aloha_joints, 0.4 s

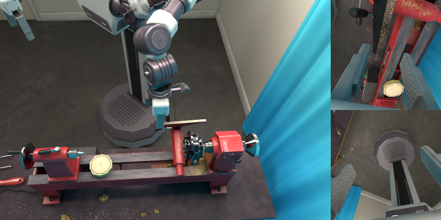R joints 141 2 -105 84 -84 52 168, 446 8 432, 0 0 -100, 0 -100 0, 104. L joints 3 131 -20 103 -60 31 61, 337 580 301, 7 7 -99, 69 71 10, 47. Torso joints 686. Camera 654 859 987, -44 -35 -83, -66 75 3
[0.049, 2.286, -0.356, 1.798, -1.040, 0.543, 1.068, 0.45, 2.459, 0.030, -1.839, 1.465, -1.466, 0.905, 2.929, 1.00, 0.686]

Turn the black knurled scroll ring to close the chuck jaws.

[0.371, 2.290, -0.554, 1.970, -0.982, 0.245, 1.059, 0.77, 2.459, 0.029, -1.841, 1.463, -1.466, 0.905, 2.927, 1.00, 0.686]
